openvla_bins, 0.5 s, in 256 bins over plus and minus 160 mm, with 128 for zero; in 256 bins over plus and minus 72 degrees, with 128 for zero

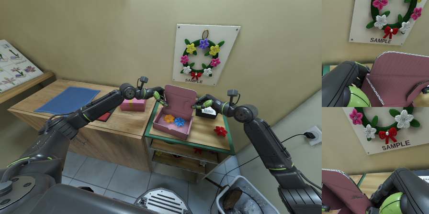R 173 -13 570, -85 23 47, 19 -70 69, 0, tips 15 31 124, 20 45 124, 4 45 125, -13 47 122, -28 49 109. L 40 -34 598, 77 59 24, -32 68 -66, 46, tips 15 -16 124, 21 -77 125, 4 -76 125, -12 -77 121, -27 -79 109. Base. Camera 1346, 0 -70 -71

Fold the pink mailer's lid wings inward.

128 128 128 128 128 128 0 128 134 125 127 125 126 128 128 128 128 128 128 128 128 128 75 105 124 133 127 128 123 128 130 128 128 128 128 128 128 128 128 128 128 128 128 128 128 128 128
